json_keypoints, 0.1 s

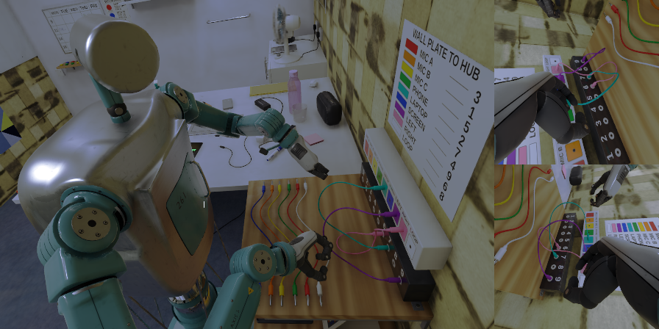R 464 -121 177, 67 -11 -73, 32 93 16, 7, tips 18 31 106, 18 63 108, 6 43 74. L 485 193 195, 57 30 -77, -42 91 4, 8, tips 18 -30 107, 18 -63 108, 6 -44 74. Base. Camera 395 -504 778, -16 78 -60, 99 8 -15
{"right": {"points": [383.0, -108.5, 264.4, 459.3, -134.1, 174.3, 468.1, -108.5, 178.7], "thumb": [17.6, 30.7, 106.1], "index": [17.7, 63.1, 107.9], "middle": [6.1, 43.3, 74.0]}, "left": {"points": [416.4, 157.9, 286.5, 479.1, 206.2, 195.1, 490.9, 180.7, 194.1], "thumb": [17.8, -30.4, 106.7], "index": [17.8, -63.3, 108.0], "middle": [6.1, -43.7, 74.2]}, "base": [0.0, 0.0, 0.000]}

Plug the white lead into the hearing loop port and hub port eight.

{"right": {"points": [381.4, -98.6, 244.7, 450.4, -142.0, 155.6, 465.2, -119.6, 160.4], "thumb": [17.6, 31.0, 106.0], "index": [17.2, 63.5, 107.8], "middle": [6.4, 42.9, 73.8]}, "left": {"points": [410.7, 195.6, 267.3, 462.2, 256.5, 176.6, 479.4, 234.1, 175.7], "thumb": [17.8, -30.5, 106.7], "index": [17.6, -63.4, 107.4], "middle": [5.7, -43.7, 74.1]}, "base": [0.1, 0.0, 0.000]}
